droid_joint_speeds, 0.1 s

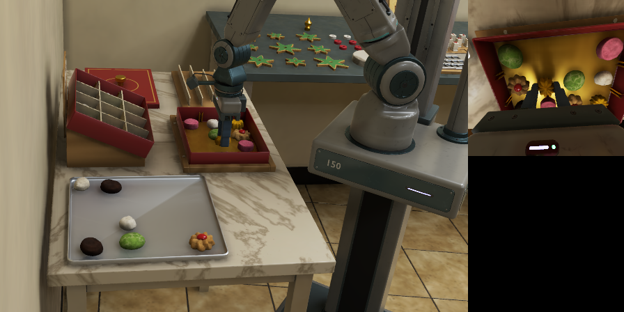R joints 53 32 -23 131 33 23 -52, 169 -355 19, 0 1 -100, -78 -63 0, 32. Torso joints 565. Base. Camera 1488 283 755, -80 -37 -47, -46 88 10

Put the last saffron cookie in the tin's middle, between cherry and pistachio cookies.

[0.10, 0.10, 0.12, -0.01, 0.08, -0.11, -0.07, 0.73, 0.000, 0.000, 0.000, 0.00]
